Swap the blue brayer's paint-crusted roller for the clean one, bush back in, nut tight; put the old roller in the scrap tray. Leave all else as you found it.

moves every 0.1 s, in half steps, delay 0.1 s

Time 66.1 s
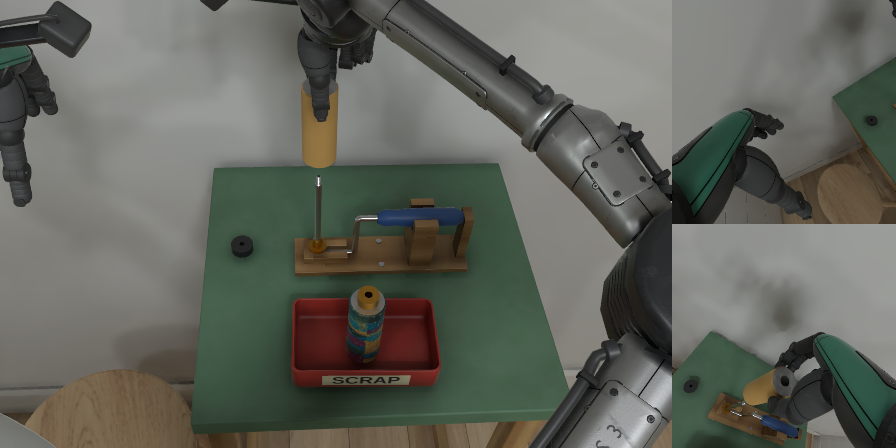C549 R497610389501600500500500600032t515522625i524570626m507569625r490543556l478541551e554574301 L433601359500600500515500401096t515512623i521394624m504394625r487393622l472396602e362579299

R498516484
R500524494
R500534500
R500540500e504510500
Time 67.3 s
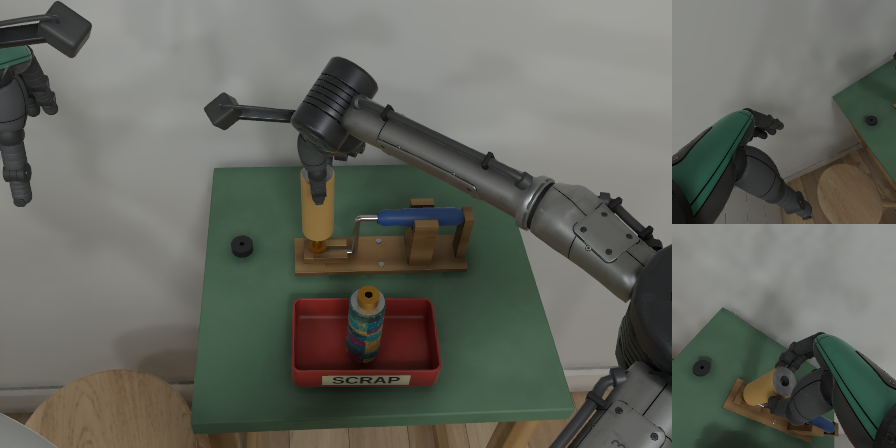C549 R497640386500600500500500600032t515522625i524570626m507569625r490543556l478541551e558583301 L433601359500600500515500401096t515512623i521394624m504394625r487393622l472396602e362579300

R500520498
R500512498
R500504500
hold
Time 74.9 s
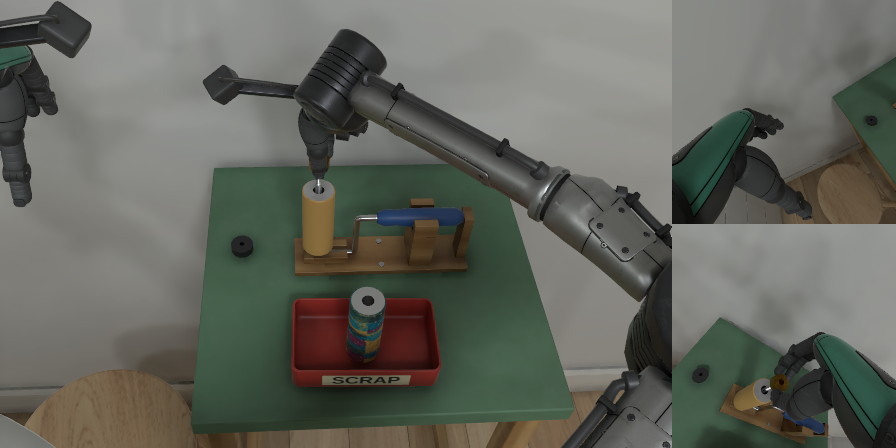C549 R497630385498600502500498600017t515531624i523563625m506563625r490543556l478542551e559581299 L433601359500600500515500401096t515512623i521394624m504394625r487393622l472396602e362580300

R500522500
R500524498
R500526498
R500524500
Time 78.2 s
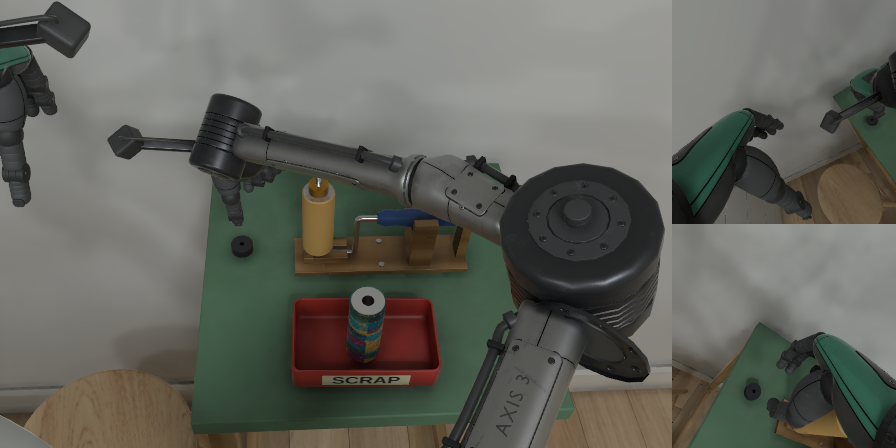C549 R472652387500600499500501600040t515519624i524574625m507575625r490540566l479539559e541582315 L432601359500600500515500401096t515512623i521394624m504394625r487393622l472396602e362579299

R500544500
R502520500e498504502
hold
hold
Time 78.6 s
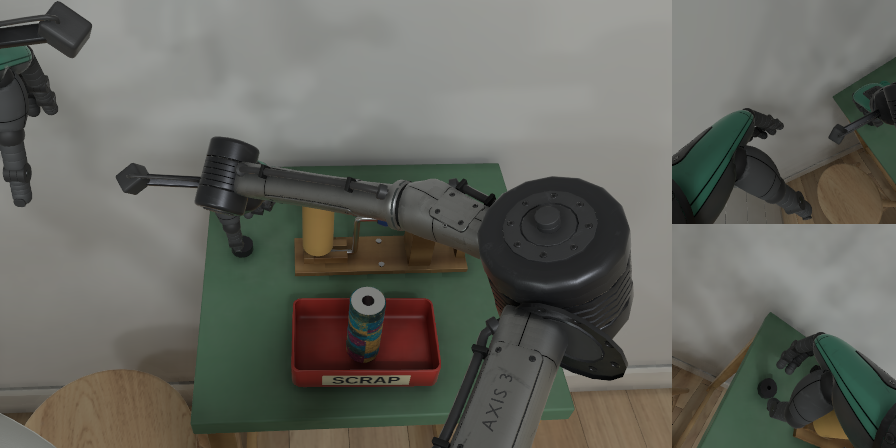C549 R472663387500600500500500600040t515519624i524574625m507575625r490540566l479539559e539587316 L433601359500600500515500401096t515512623i521394624m504394625r487393622l472396602e362579299

hold
R500510500
R500522500
R500534498
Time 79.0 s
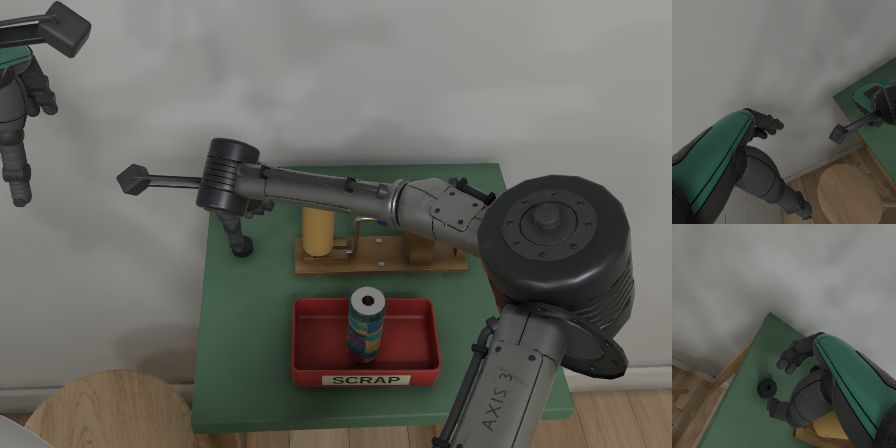C549 R472663387500600500500500600040t515519624i524574625m507575625r490540566l479539559e539587317 L433601359500600500515500401096t515512623i521394624m504394625r487393622l472396602e362579299

R500538498
R500530498
R500516500
R500506500
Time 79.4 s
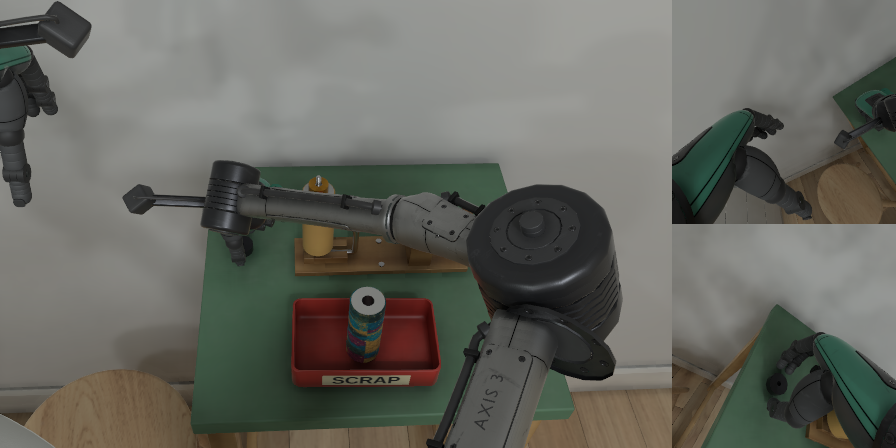C549 R472670387500600500500500600040t515519624i524574625m507575625r490540566l479539559e538590318 L433601359500600500515500401096t515512623i521394624m504394625r487393622l472396602e362579299

hold
hold
Rt500502501i500497500m500497500
Rt500507501i500491500m500492500
Rt500511500i500488500m500488500
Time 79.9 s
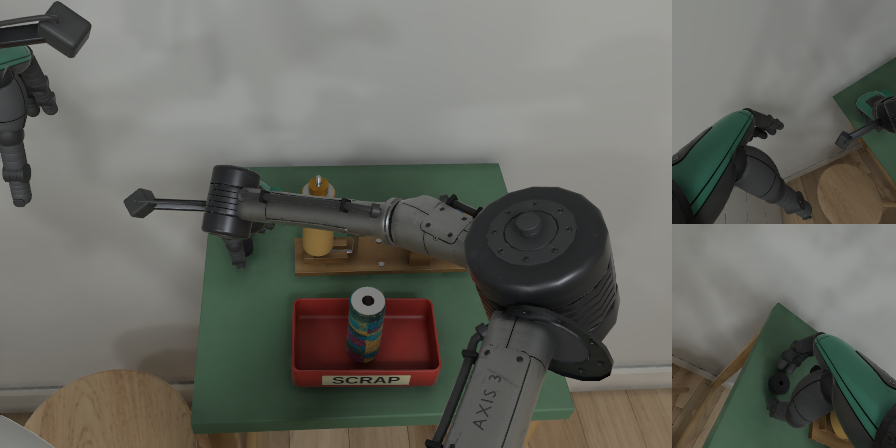C549 R472671387500600500500500600039t515520624i524574625m507574625r490540566l479539559e538591318 L433601359500600500515500401096t515512623i521394624m504394625r487393622l472396602e362579299

Rt500512500i500488500m500488500
Rt501504499i500498499m500499499
Rt501508497i499498498m499500498r500500498l500500498
Rt502513496i499496498m499498498r500500497
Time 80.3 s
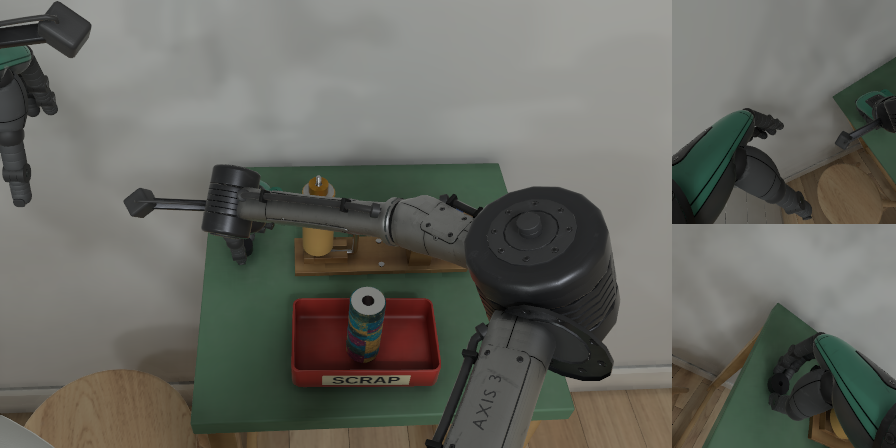C549 R472671387500600500500500600023t515526625i524564626m507564626r490540566l479539559e538590318 L433601359500600500515500401096t515512623i521394624m504394625r487393622l472396602e362579299

Rm499496499l501500497
Ri499492498m500495498r500500497
R500490500t501510498m500494498r500500497l501501497
R500478500r500500497e500486498
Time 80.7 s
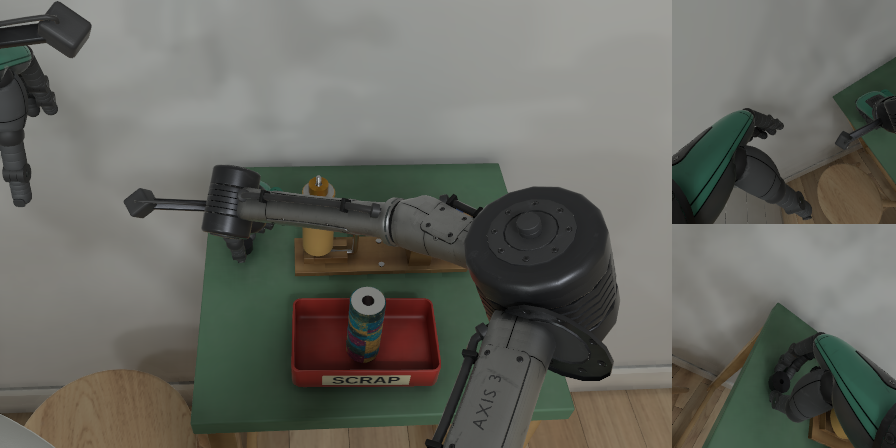C549 R472671387500600500500500600022t515529624i524566625m506565625r490540563l479539557e538591318 L433601359500600500515500401096t515512623i521394624m504394625r487393622l472396602e362579299

R502458500500492500500t500511497m500495499r500500497l500500498e508476492
R508442498500480498500t501512497m500496499r500500497l500500498
R516432498500460500500
R524432497500442500500
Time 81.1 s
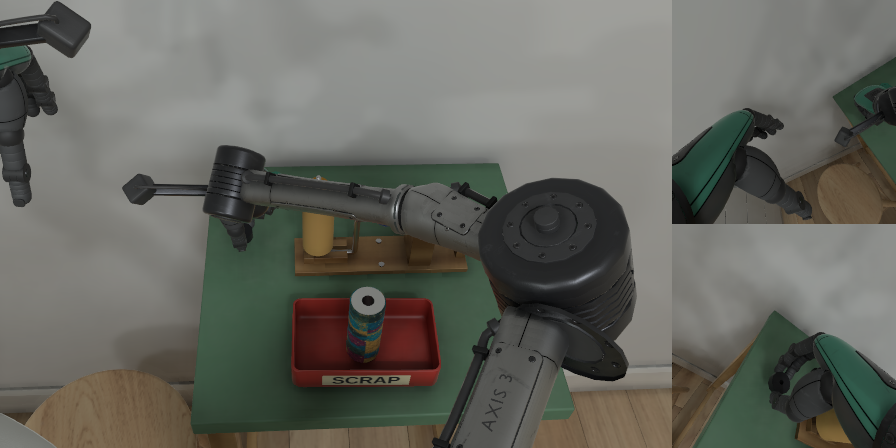C549 R472663387500600500493500600022t515528624i524565625m506565625r491540559l479540554e541586316 L432601359501600500515500401096t515512623i521394624m504394625r487393622l472396602e362579299

R530436497500432500500t501512497r499501498l500501499
R530440497498426500500
R530442499498424500500
R530444499500424502500r500502499l500501499e518516490
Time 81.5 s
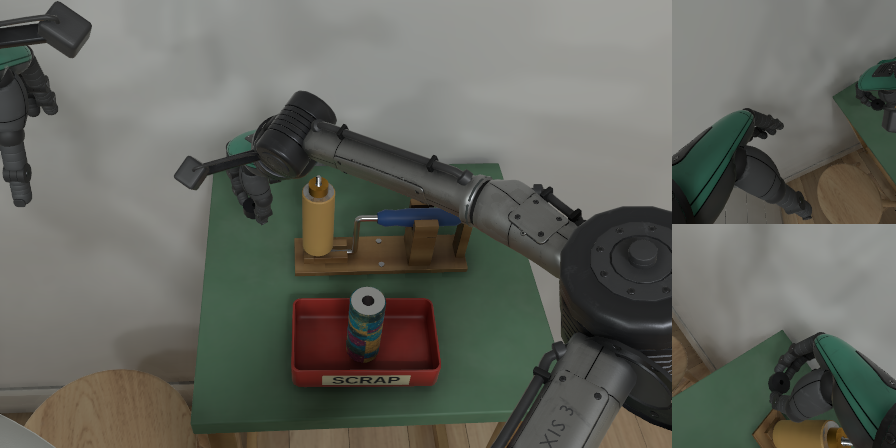C549 R478649386501600500448501585022t515528624i524565625m506565625r490540557l479541552e551586308 L433601358501600500515500401096t515512623i521394624m504394625r487393622l472396602e362579299

R532442499500424502500e504512500
R532440497498420502500e488510512
R532436497498418500500
R532438497498416500500
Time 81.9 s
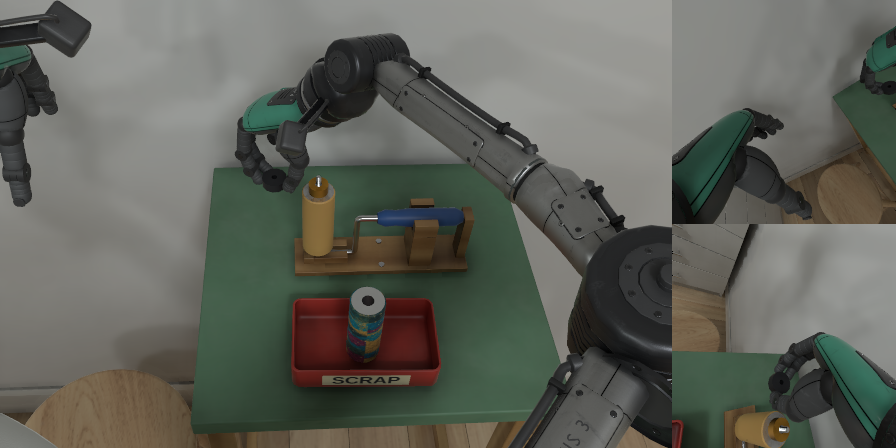C549 R485637386500600501410500544022t515528624i524565625m506565625r490542556l478542551e553588308 L433600359501600500515500401096t515512623i521394624m504394625r487393622l472396602e362579299

R532440497498416500500
R530440497498418500500
R530446497498422500500
R528458497498426498500
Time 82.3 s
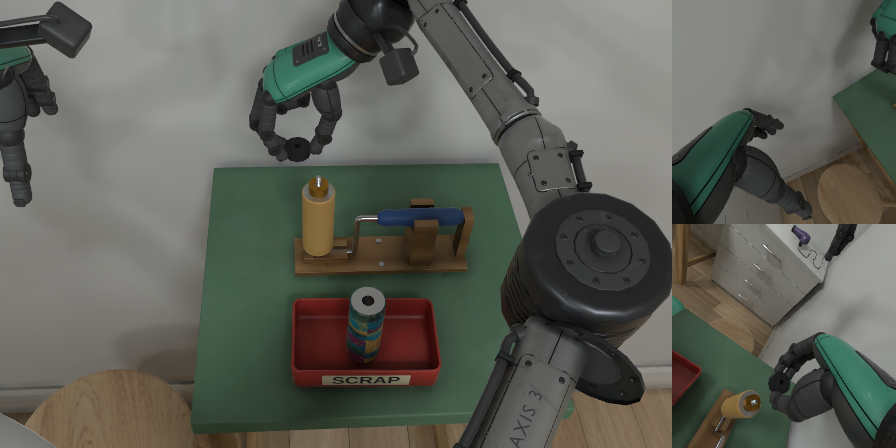C549 R492624386500600501401500485022t515528624i524565625m506565625r490542556l478542551e541588316 L433601359500600500515500401096t515512623i521394624m504394625r487393622l472396602e362579299

R520486495498442498500
R512518494498462498500
R508538496498480498500
R504538498
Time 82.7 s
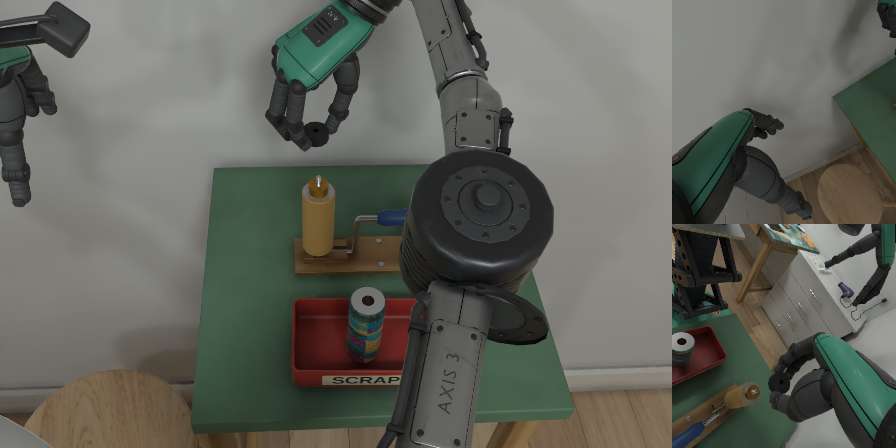C549 R496620386499600501416500445022t515528624i524565625m506565625r490542556l478542551e525587322 L432601359501600500515500401096t515512623i521394624m504394625r487393622l472396602e362579299

R500524500e502504500
R500510500
hold
hold
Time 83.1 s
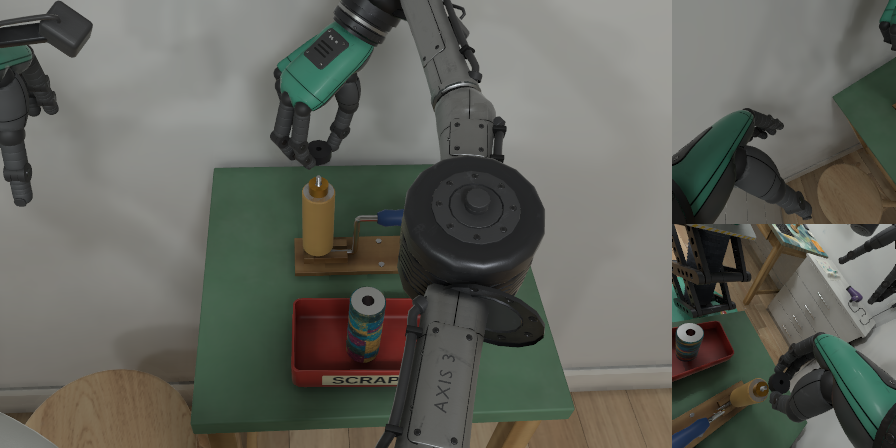C549 R497626386500600500418500443022t515528624i524565625m506565625r490542556l478542551e525588323 L433600359500600500515500401096t515512623i521394624m504394625r487393622l472396602e362579299

hold
R500508500
R500516498
R502524498
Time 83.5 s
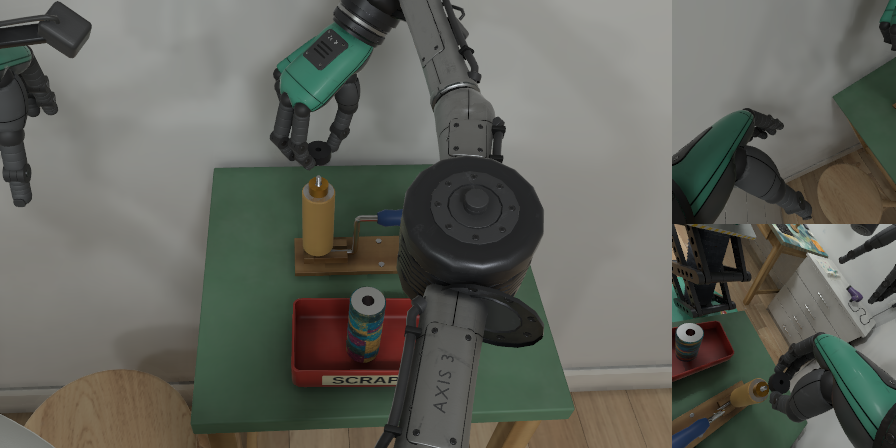C549 R497626386500600500418500443022t515528624i524565625m506565625r490542556l478542551e525589323 L433601359500600500515500401096t515512623i521394624m504394625r487393622l472396602e362579299

R502528498
R502528500
R500524500
R500518500
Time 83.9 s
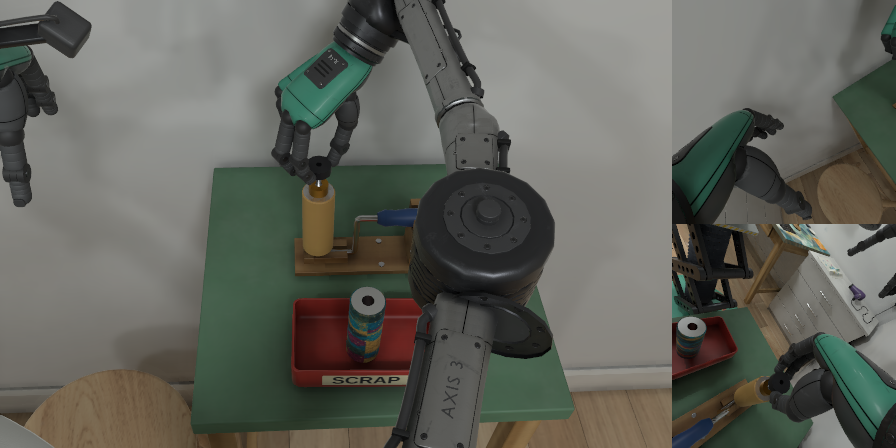C549 R497632386500600500418500443022t515528624i524565625m506565625r490542556l478542551e527591322 L433601359500600500515500401096t515512623i521394624m504394625r487393622l472396602e362579299

R500510500500504500500
R502504500500522500500
R502502500500548500500e571498470
R502502500500578500500
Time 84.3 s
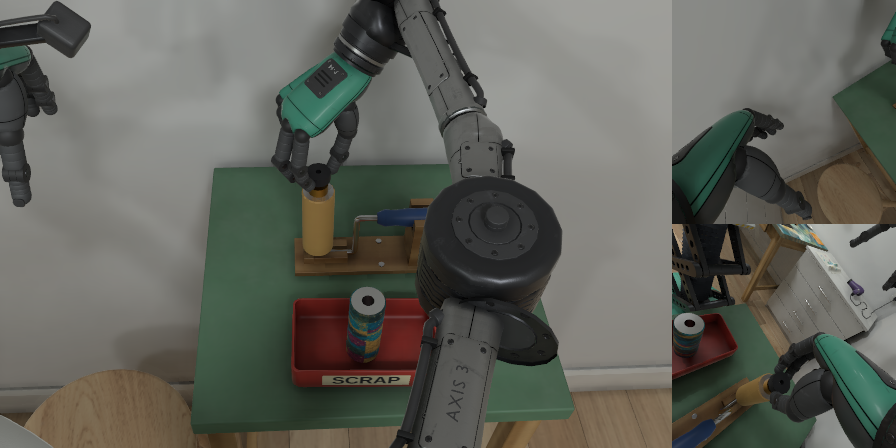C549 R497635386500600500414500448022t514528624i524565625m506565625r490542556l478542551e531593321 L432601359501600500515500401096t515512623i521394624m504394625r487393622l472396602e362579299

R502502498500600500500e612490433
R502502498500610500500
R502502498500612502500
R502502498502606502500
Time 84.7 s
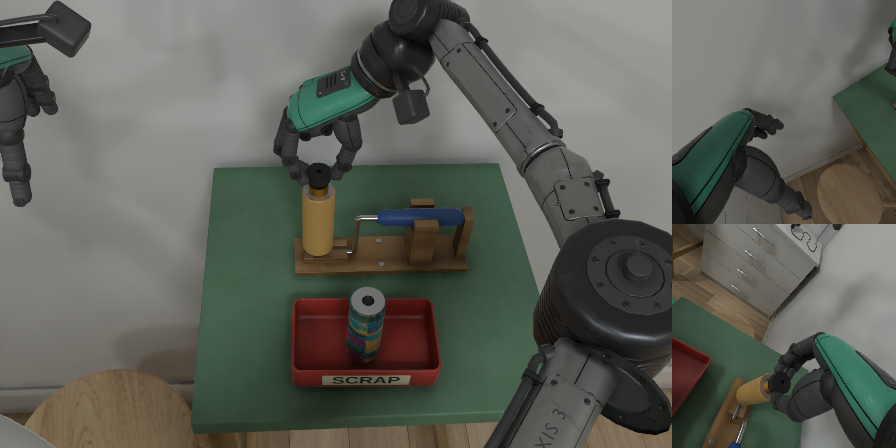C549 R497635386501600500401501513022t513528624i524565625m506565625r490542556l478542551e552591309 L433600358501600500515500401096t515512623i521394624m504394625r487393622l472396602e362579299

R502502500502598500500e543480451
R502502500502594500500
R502502500500594500500
R502502500500596500500
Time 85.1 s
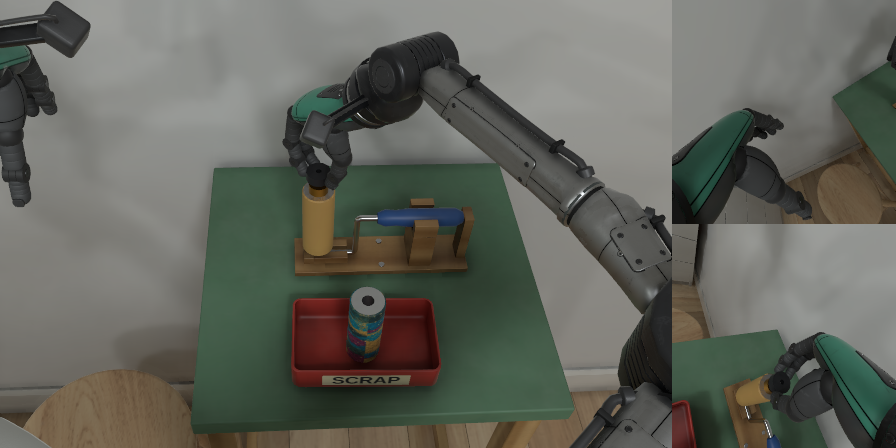C549 R497635386501600500436501577022t514528624i524565625m506565625r490542556l478542551e561587299 L432600358501600500515500401096t515512623i521394624m504394625r487393622l472396602e362579299

R502502500500598500500e482470510
R500502500502602500500
R500502500500606498500
R500502500500610498500e433468552
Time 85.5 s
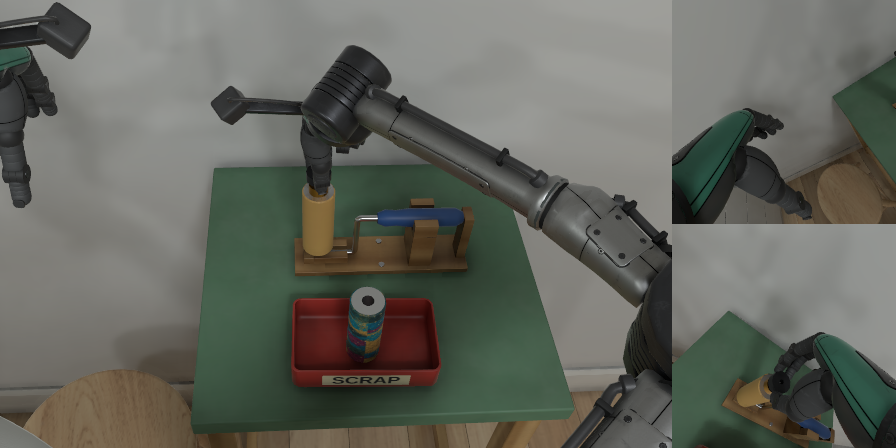C549 R497635385499600500502500600022t514528624i524565625m506565625r490542556l478542551e558582300 L432601358500600500515500401096t515512623i521394624m504394625r487393622l472396602e362579299

R502502500500612498500
R502500498498614498500e410478557
R500502498498614500500
R500502500498612498500
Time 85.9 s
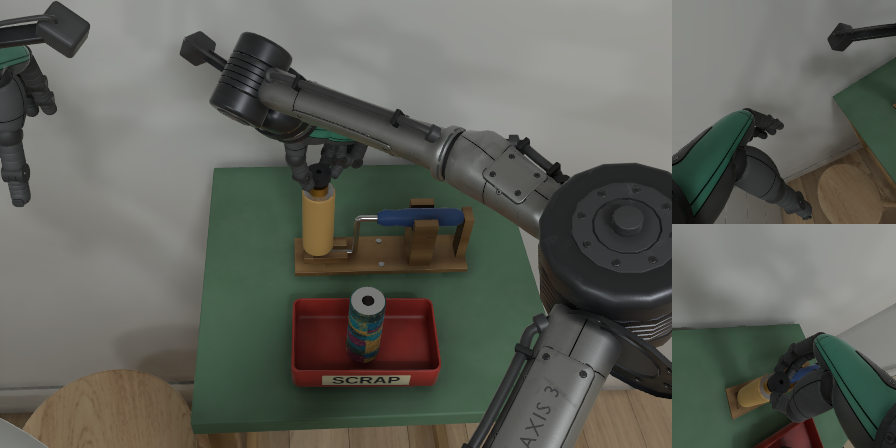C549 R497635385499600500575501566022t514528624i524565625m506564625r490542556l478542551e542576312 L432601358500600500515500401096t515512623i521394624m504394625r487393622l472396602e362579299

R500502498498612500500e405510545
R500502496498612500500e405506535
R500502496498612500500e405516531
R500502498498604500500e405514523
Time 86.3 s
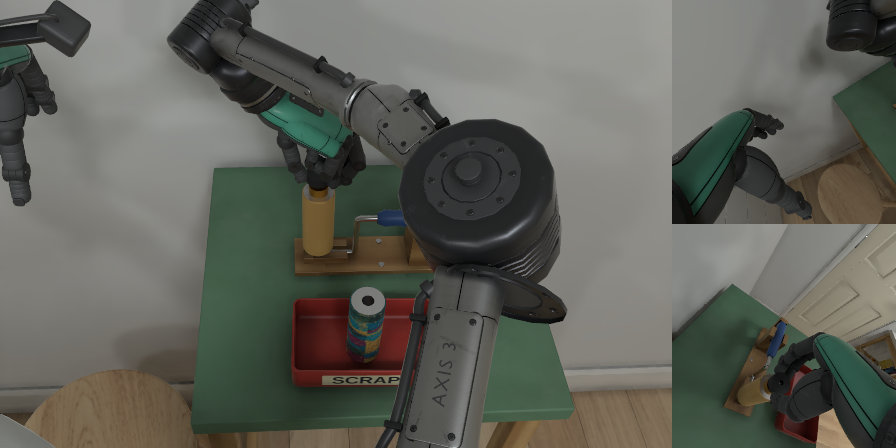C549 R497635385499600500599501489022t514528624i524564625m506564625r490542556l478542551e523578320 L432600359500600500515500401096t515512623i521394624m504394625r487393622l472396602e362579299

R500500500498564500500
R500500502500524500500t504513497r500501499
hold
R500500498
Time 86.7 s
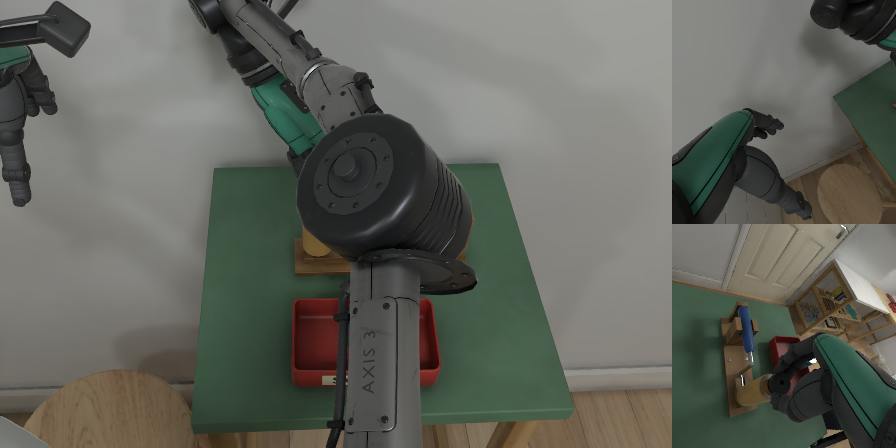C549 R497635385500600500582500443022t513528624i524564625m506565625r490542556l478542551e510580323 L432601359500600500515500401096t515512623i521394624m504394625r487393622l472396602e362579299

R500500500500498500500t503510498i499495499m500497499
R500500500500494500500t500503500i500498500m500499500
R500500500500482500500t499499500i500501500m500501500
R502500500500444502500t499499500e534464483
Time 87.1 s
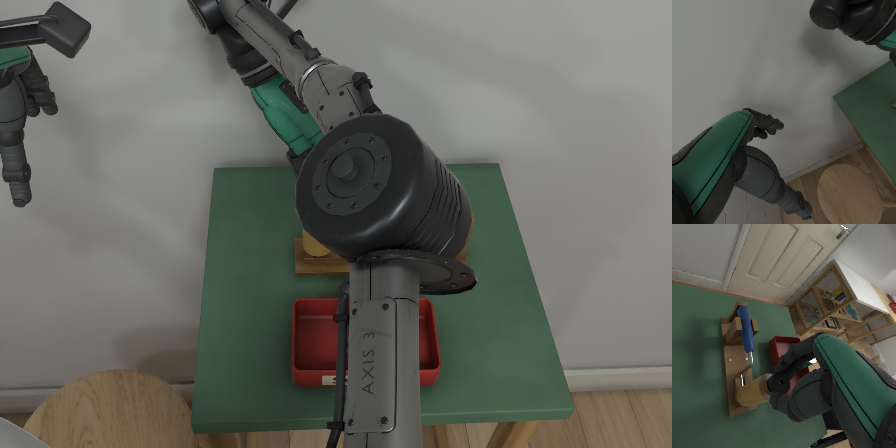C549 R497635385500600500583500444022t514527624i524565625m506565625r490543556l478542551e510579323 L432601359501600500515500401096t515512623i521394624m504394625r487393622l472396602e362579299

R502500500500406500500t499498500i500502500m500502500
R502498498500388500500t500498500i500502500m500503500e577446462
R500498500500386500500t500495500i500506500m500507500r500499502l500499501
R500500498500386500500t501492500i500508500m500509500r500497503e603498461
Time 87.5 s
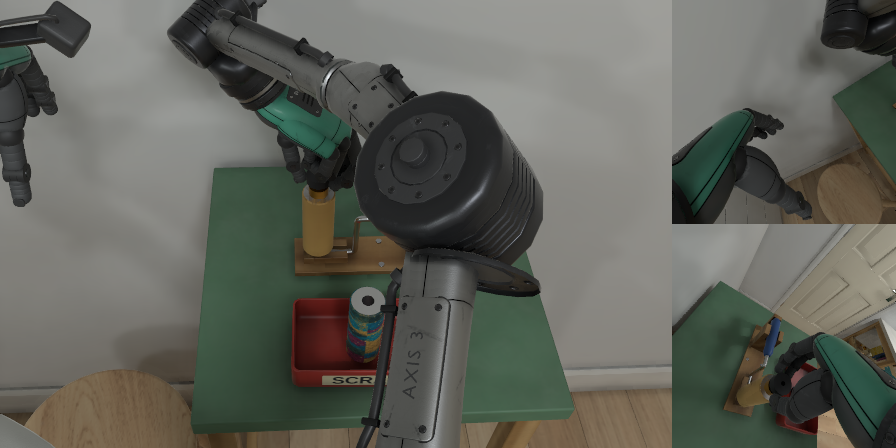C549 R498635385500600500600500500027t514525625i524567625m506567625r490543556l478542551e521570318 L432601359501600500515500401096t515512623i521394624m504394625r487393622l472396602e362579299

R500498500500386500500r500499505l501498505
R502498502502386502500r500499503l501499504
R500498500502386502500t501499500r500500506
R500500498500386500500r500499505l500500502
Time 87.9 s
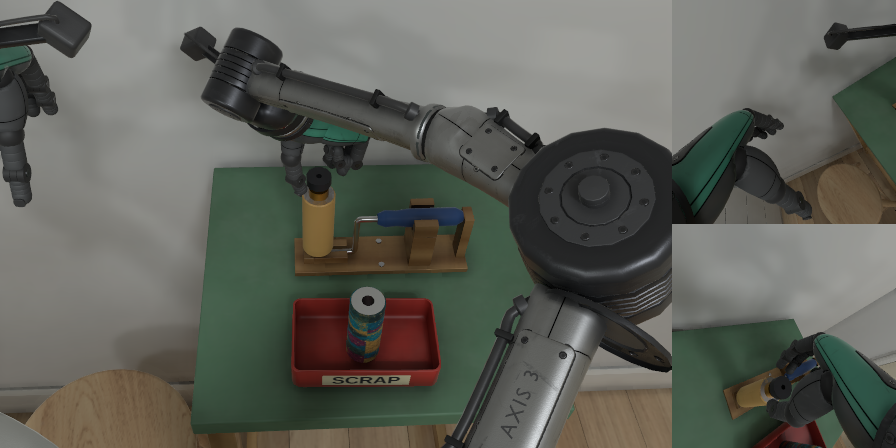C549 R497635385500600499565500576043t515517625i524575625m506576625r490541560l479540555e543571309 L433601359501600500515500401096t515512623i521394624m504394625r487393622l472396602e362579299

R502500500500388500500
R502500500500394502500r500500502l500500502e555538460
R502500502500404502500l500500502
R502498502500408502500
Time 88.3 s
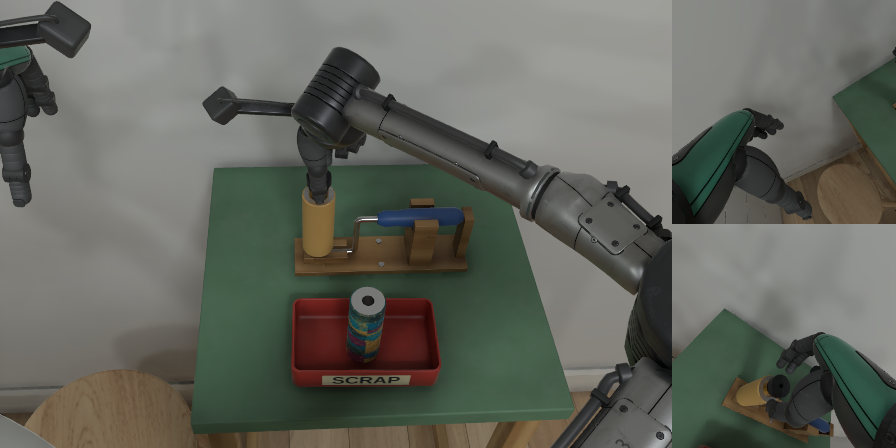C549 R497635385501600499488501599043t515517625i524575625m506576625r490540565l478539557e559579299 L433601359500600500515500401096t515512623i521394624m504394625r487393622l472396602e362579299

R502502500498410502500l500500501
R502500502498412502500l501500501
R502500502498406502500
R500500500498400504500e467568551
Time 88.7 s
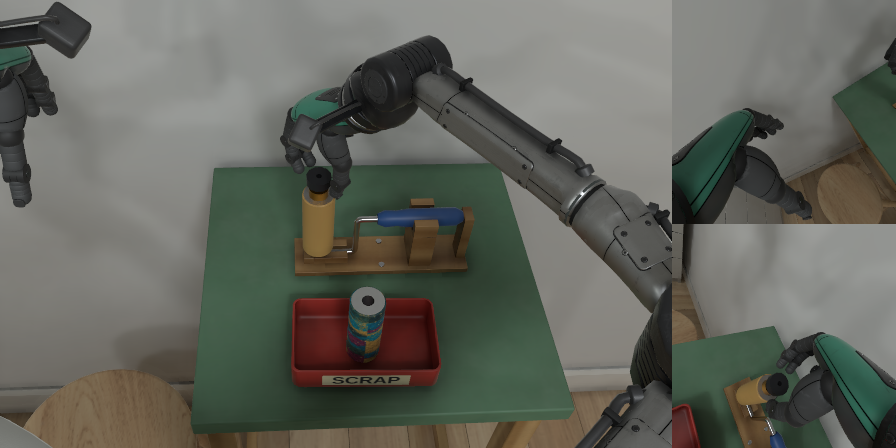C549 R497635385502600500429501570043t515517625i524575625m506576625r490540566l478539559e561585299 L433601359500600500515500401096t515512623i521394624m504394625r487393622l472396602e362579299

R500500500498392504500
R502506498498386502500
R496500500498384502500e394502575
R496500498498386500500
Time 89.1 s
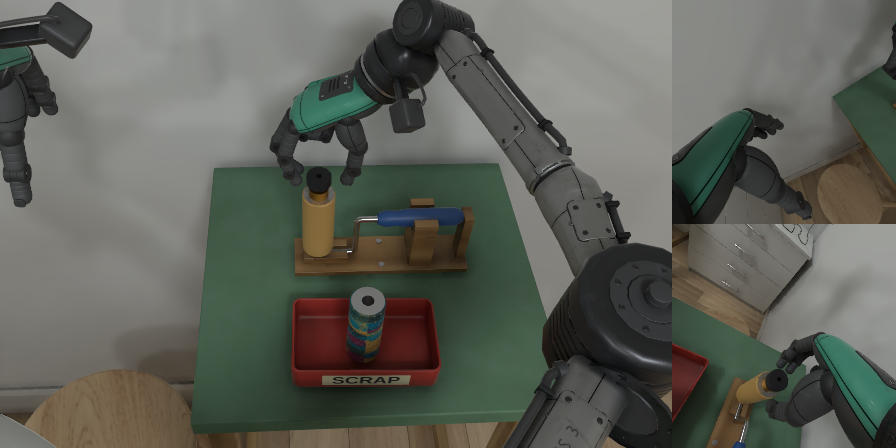C549 R498635385501600501400501499043t515517625i524575625m506576625r490540566l479539559e550595311 L433601359500600500515500401096t515512623i521394624m504394625r487393622l472396602e362579299

R496496496498418500500
R496498496496464500500
R502500496498492498500
hold
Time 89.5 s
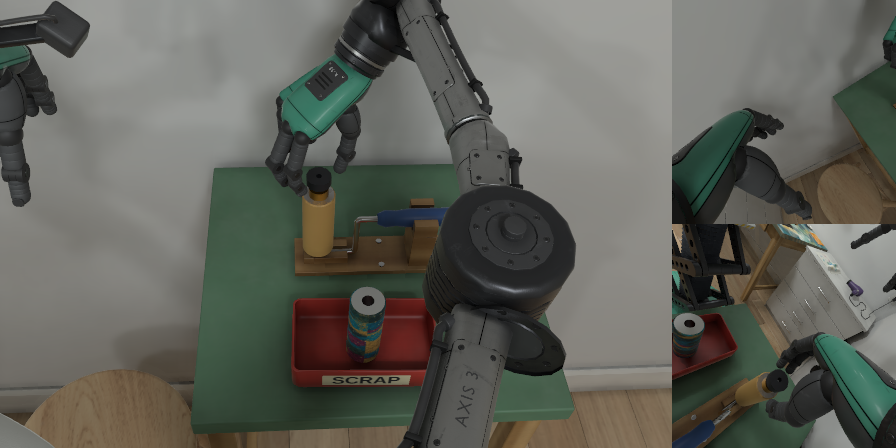C549 R497635385499600501417500445043t515517625i524575625m506576625r490540566l479539559e531594322 L432601359501600500515500401096t515512623i521394624m504394625r487393622l472396602e362579299

hold
hold
hold
R498500500
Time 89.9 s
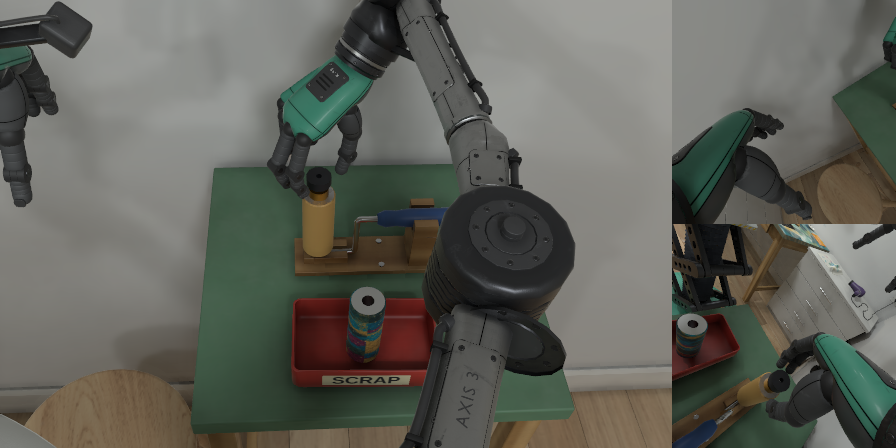C549 R497635385500600500417500444043t515517625i524575625m506576625r490540566l479539559e531594322 L433601359500600500515500401096t515512623i521394624m504394625r487393622l472396602e362579299

hold
hold
R500500496t500502500i500499500m500499500
R502500494t500508500i500493500m500494500e510492496
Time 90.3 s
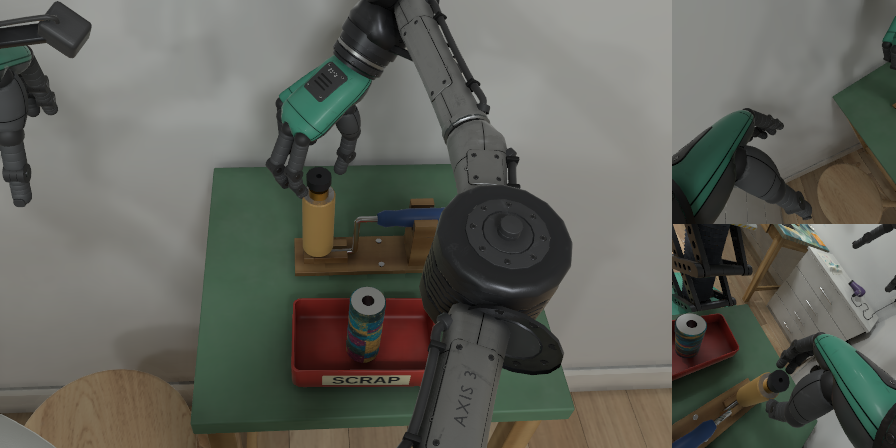C549 R497635385500600500417500445043t515517625i524575625m506576625r490540566l479539559e531594322 L433601359500600500515500401096t515512623i521394624m504394625r487393622l472396602e362579299

Rt500513500i500488500m500489500
Rt500512500i500488500m500489500
R500500498t500510500i500494500m500489500
R500500498500504500500t500502499i499499500m500500499
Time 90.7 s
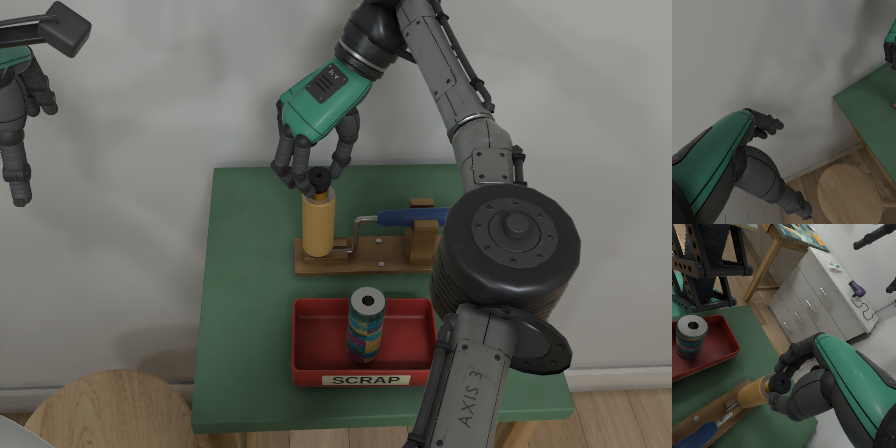C549 R497635384500600500417500444024t515527625i524565626m506567625r490540566l479539559e532593321 L433601358500600500515500401096t515512623i521394624m504394625r487393622l472396602e362579299

R500500500500526500500t501507497i499498498m500499498r500500499l500500499
R502502502500554500500t501513496i499495498m500497498r500500497l500500497
R502500502500580500500t502514496i499494498m500495498
R500498500500598500500r500500497l500500497e596494435
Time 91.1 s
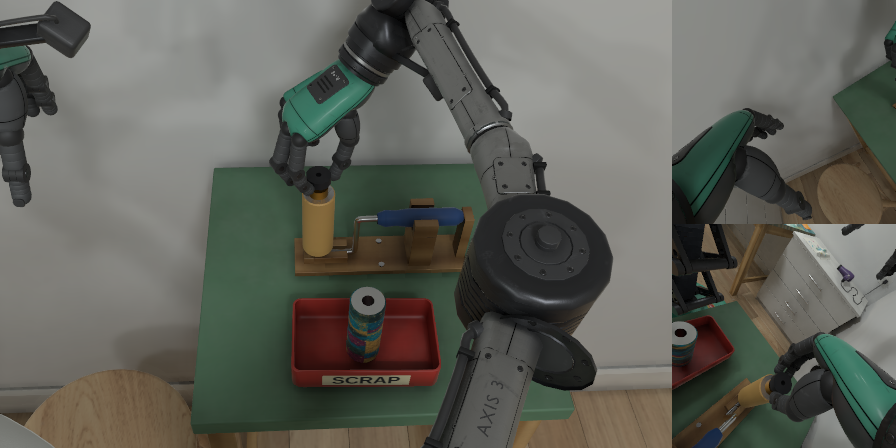C549 R497636385501600500408501462022t515528624i524565625m506567625r490540565l479540558e539594318 L432601359501600500515500401096t515512623i521394624m504394625r487393622l472396602e362579299

R500498500500606500500m500494498r500500497
R502500500500608502500l501501498
R502500502502604502500r500500497l501501498
R502500502502600500500
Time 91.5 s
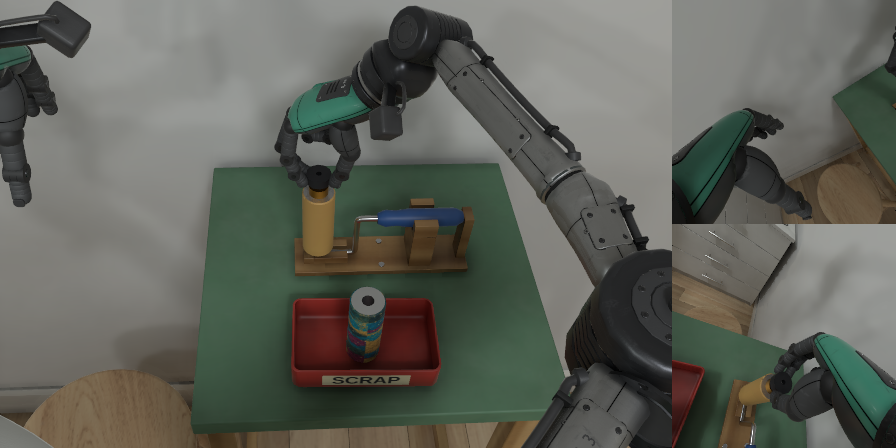C549 R497635385501600499406501535022t515529624i524565625m506567625r491540561l479540555e557593305 L432601358501600500515500401096t515512623i521394624m504394625r487393622l472396602e362579299

R502498502502598500500t502511497r499500497l500500498e523478469
R502498502502596500500
R500500502502596500500
R500500502500600500500i499493498r500501499l500501499
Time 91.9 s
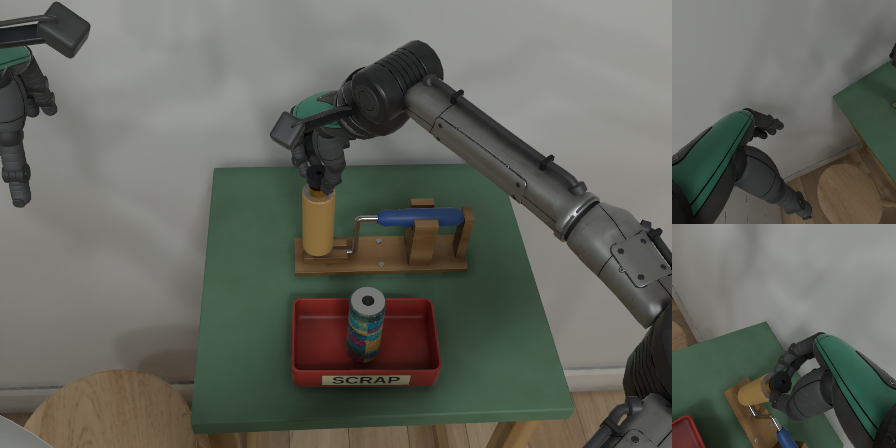C549 R497635385500600500453501588022t516529624i524565625m507567625r490540558l479540553e562589298 L432601358501600500515500401096t515512623i521394624m504394625r487393622l472396602e362579299

R502498502500604500500e463472533
R502498500500606500500
R500498500500606500500r500501499l500501499
R500500500500608500500e425476554
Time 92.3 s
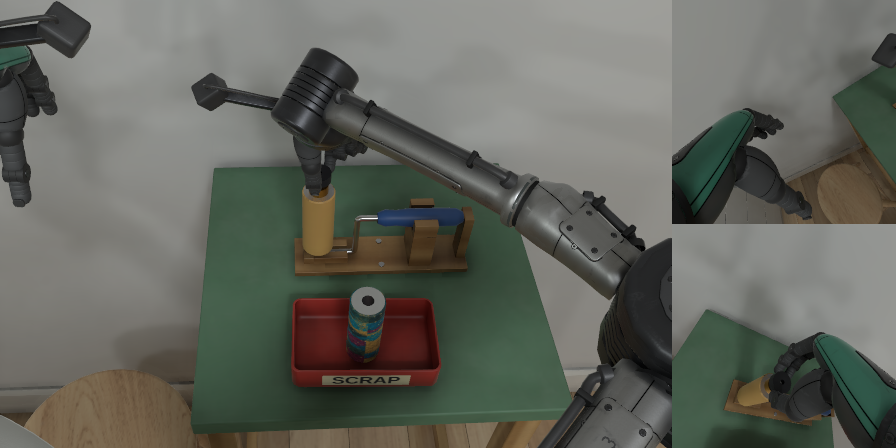C549 R497635385500600499526501596022t516529624i525565625m507566625r490541557l478541552e555584304 L432601358500600500515500401096t515512623i521394624m504394625r487393622l472396602e362579299

R500500500500608498500
R500498500500606498500t500512497r500502499
R500500498498606500500e409488545
R500500498498606500500e403474535
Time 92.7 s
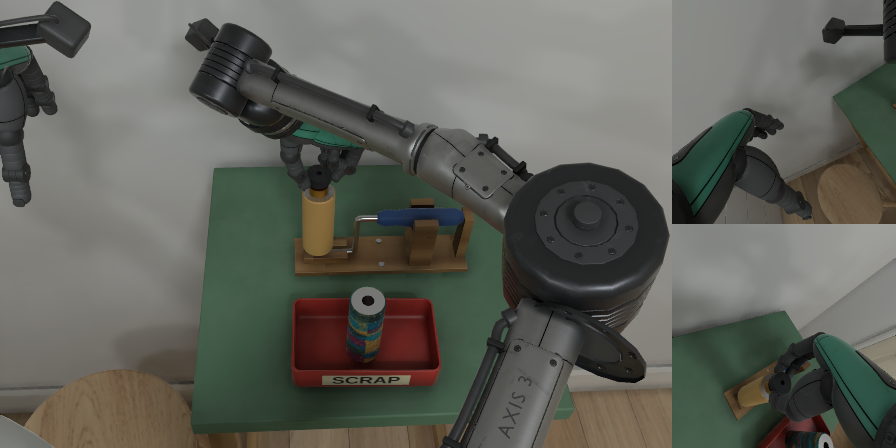C549 R497636385500600500587500549022t516528624i524564625m507566625r490542556l478542551e539582316 L432601359500600500515500401096t515512623i521394624m504394625r487393622l472396602e362579299

R500498498500606498500e401478529
R500498498500606500500e409504527
R498498500500586500500e425514520
R498498500500544500500
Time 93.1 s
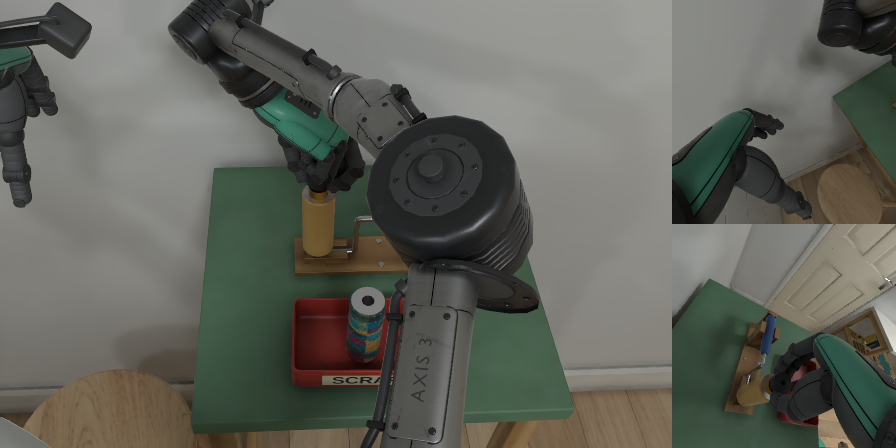C549 R497636385500600500596500471022t515528624i524564625m507566625r490543556l478542551e519579322 L432601358500600500515500401096t515512623i521394624m504394625r487393622l472396602e362579299

R500498500500512500500
R502498498
R502498500500500500500
hold
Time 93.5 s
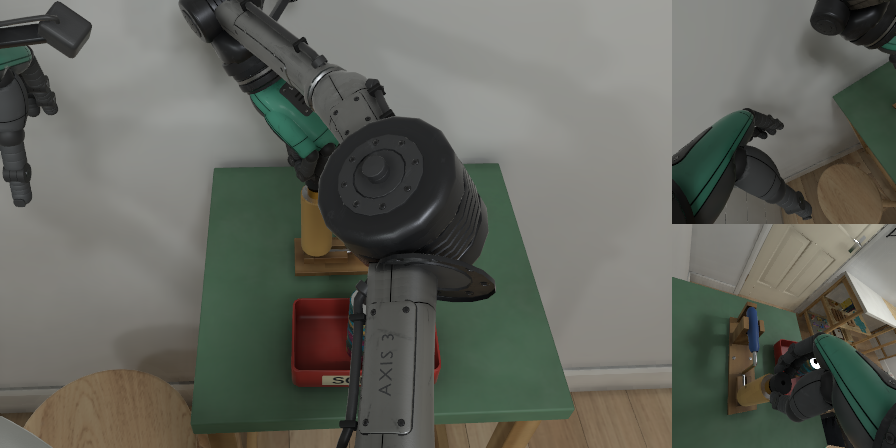C549 R497636385500600500588500453022t514528624i524564625m507566625r490543556l478542551e513580323 L433601358500600500515500401096t515512623i521394624m504394625r487393622l472396602e362579299

Rt503513497i499495499
hold
hold
R502496498
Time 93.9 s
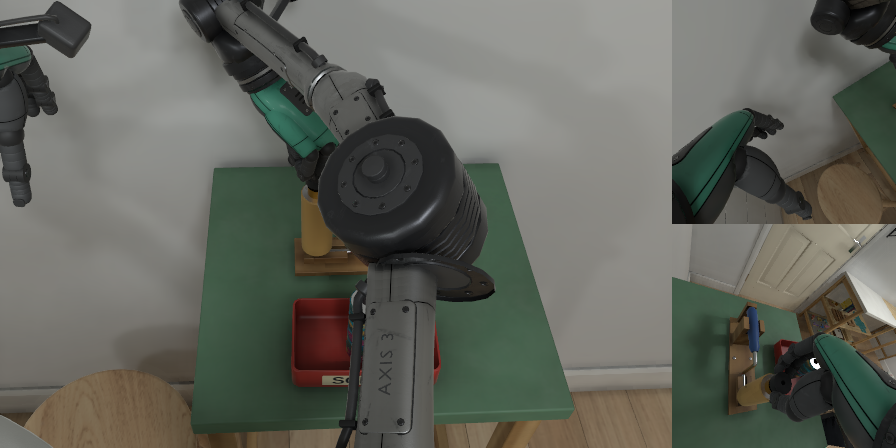C549 R497636385500600500588500453022t515528624i524564625m507566625r490543556l478542551e513580323 L432601359500600500515500401096t515512623i521394624m504394625r487393622l472396602e362579299

hold
hold
hold
R502498498500494500500t501507498i499497499m500497499
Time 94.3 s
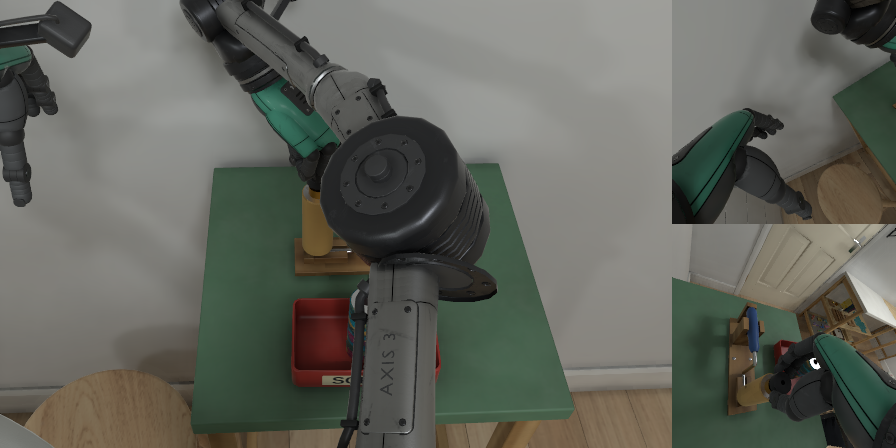C549 R497636385500600500588500453022t515529624i524564625m507566625r490543556l478542551e514580323 L433601359500600500515500401096t515512623i521394624m504394625r487393622l472396602e362579299

R502498498500482500500t500501500i500499500m500499500
R500498500500446500500t500499500i500501500m500501500e536470485 Le500500502
R500496500500410500500t500499500i500502500m500502500
R502498498500392500500t500498500i500503500m500503500
